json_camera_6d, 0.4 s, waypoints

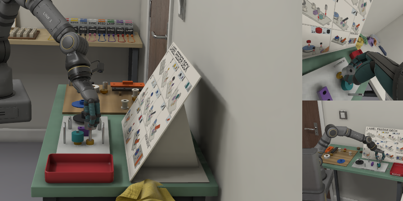R -165 56 1364, -5 95 29, 44 28 -85, 25, tips 13 20 105, 20 58 105, 5 58 105. Base. Camera 541, 5 -95 -29
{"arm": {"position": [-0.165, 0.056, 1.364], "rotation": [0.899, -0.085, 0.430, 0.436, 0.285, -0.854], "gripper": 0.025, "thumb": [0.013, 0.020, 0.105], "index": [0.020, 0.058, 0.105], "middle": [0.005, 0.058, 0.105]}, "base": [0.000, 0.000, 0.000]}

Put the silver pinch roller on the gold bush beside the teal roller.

{"arm": {"position": [-0.165, 0.061, 1.365], "rotation": [0.899, -0.084, 0.430, 0.435, 0.284, -0.854], "gripper": 0.010, "thumb": [0.014, 0.031, 0.102], "index": [0.019, 0.053, 0.104], "middle": [0.005, 0.054, 0.103]}, "base": [0.000, 0.000, 0.000]}
